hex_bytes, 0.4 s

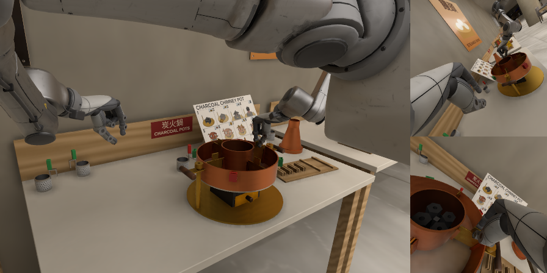R 213 384 1011, -8 99 11, -53 -13 84, 0, tips 17 43 133, 18 55 135, 7 49 67, -11 46 60. L -220 259 711, 21 91 37, -45 42 -78, 8, tips 16 -33 134, 17 -67 136, 7 -47 80, -11 -43 71. Base. Camera 577, 1 34 94, 100 -3 0

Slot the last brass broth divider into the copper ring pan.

8057F3832800800800FFF800800800800800800800800800800800800800800800800800800ED0800800800800800800800800800800800800800800800
